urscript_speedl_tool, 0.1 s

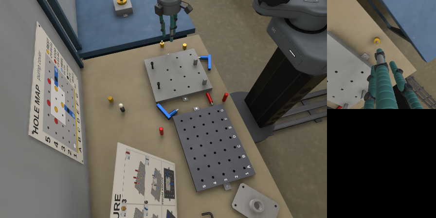R 4 662 765, 0 100 0, -26 0 97, 42. Base. Camera 1606, -4 88 47, 100 4 0

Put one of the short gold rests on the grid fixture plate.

speedl(in_tool([0.000, 0.000, 0.000, 0.00, 0.00, 0.00]), a=5)
rq_move(172)
set_base([0.000, 0.000, 0.00])
